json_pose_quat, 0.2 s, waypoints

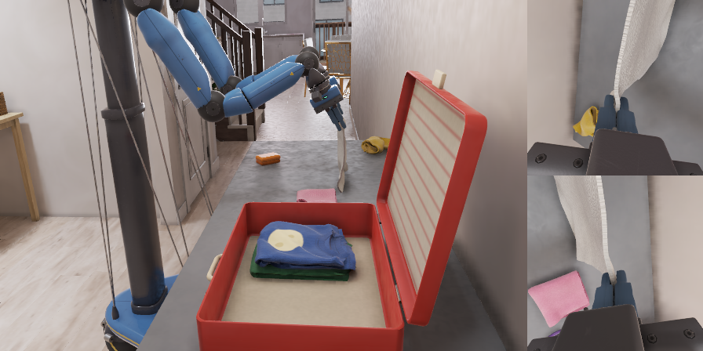R 643 -104 225, 47 0 -88, 88 0 47, 6. L 643 107 224, 47 0 -88, -88 0 -47, 6. Base. Camera 583 -1606 574, -12 94 -32, 99 11 -4
{"right": {"position": [0.643, -0.104, 0.225], "rotation": [0.173, 0.685, 0.687, 0.172], "gripper": 0.006}, "left": {"position": [0.643, 0.107, 0.224], "rotation": [0.170, -0.688, 0.685, -0.171], "gripper": 0.006}, "base": [0.000, 0.000, 0.000]}

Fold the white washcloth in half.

{"right": {"position": [0.632, -0.104, 0.200], "rotation": [0.177, 0.684, 0.686, 0.173], "gripper": 0.000}, "left": {"position": [0.631, 0.107, 0.200], "rotation": [0.175, -0.683, 0.687, -0.175], "gripper": 0.000}}
